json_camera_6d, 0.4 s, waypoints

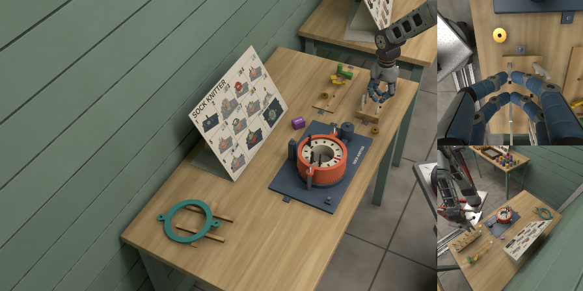R 589 -180 1787, 11 69 72, -85 -32 43, 2, tips 18 -9 146, 18 8 146, -18 6 146, -18 -6 146. Camera 1335, -10 -68 -72
{"arm": {"position": [0.589, -0.180, 1.787], "rotation": [-0.522, 0.655, -0.546, -0.846, -0.319, 0.427], "gripper": 0.002, "thumb": [0.018, -0.009, 0.146], "index": [0.018, 0.008, 0.146], "middle": [-0.018, 0.006, 0.146], "ring": [-0.018, -0.006, 0.146]}}

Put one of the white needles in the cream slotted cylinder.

{"arm": {"position": [0.588, -0.190, 1.777], "rotation": [-0.522, 0.655, -0.546, -0.846, -0.318, 0.427], "gripper": 0.000, "thumb": [0.019, 0.014, 0.132], "index": [0.018, -0.024, 0.125], "middle": [-0.018, -0.026, 0.124], "ring": [-0.018, 0.025, 0.125]}}
